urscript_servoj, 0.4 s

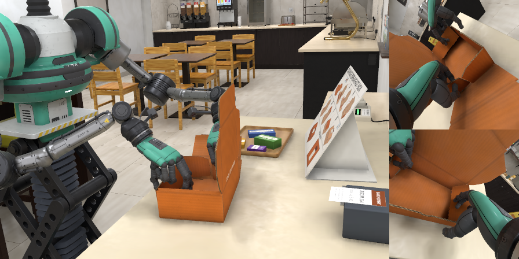R joints 13 19 -35 116 -3 -82 41, 452 -84 61, 6 1 -100, 100 -3 6, 72, tips 17 1 123, 21 96 125, 6 80 126, -10 40 66, -21 39 60. L joints 33 33 -36 87 75 -65 -66, 507 115 42, 21 -7 -97, -10 99 -10, 0, tips 19 -36 106, 19 -50 107, 7 -45 62, -10 -43 56, -22 -42 50. Torso joints 355. Base. Camera 943 -921 495, -43 86 -28, 90 43 -5
servoj([0.2350, 0.3351, -0.6066, 2.0202, -0.0460, -1.4358, 0.7166]) # right
rq_move(63) # right
set_thumb([0.017, 0.001, 0.123]) # right
set_index([0.021, 0.096, 0.125]) # right
set_middle([0.006, 0.080, 0.126]) # right
set_ring([-0.010, 0.040, 0.066]) # right
set_little([-0.021, 0.039, 0.060]) # right
servoj([0.5676, 0.5796, -0.6221, 1.5172, 1.3059, -1.1275, -1.1532]) # left
rq_move(255) # left
set_thumb([0.019, -0.036, 0.106]) # left
set_index([0.019, -0.050, 0.107]) # left
set_middle([0.007, -0.045, 0.062]) # left
set_ring([-0.010, -0.043, 0.056]) # left
set_little([-0.022, -0.042, 0.050]) # left
set_torso([0.355])
set_base([0.000, 0.000, 0.0000])

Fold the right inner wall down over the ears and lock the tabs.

servoj([0.2317, 0.3723, -0.5881, 2.0282, 0.0361, -1.3881, 0.6468]) # right
rq_move(59) # right
set_thumb([0.017, 0.000, 0.124]) # right
set_middle([0.001, 0.085, 0.124]) # right
set_ring([-0.009, 0.040, 0.066]) # right
set_little([-0.021, 0.039, 0.059]) # right
servoj([0.5672, 0.5755, -0.6253, 1.5072, 1.3051, -1.1259, -1.1602]) # left
set_thumb([0.021, -0.057, 0.093]) # left
set_index([0.023, -0.034, 0.095]) # left
set_ring([-0.010, -0.042, 0.056]) # left
set_little([-0.022, -0.042, 0.051]) # left
set_base([0.000, 0.000, -0.0001])
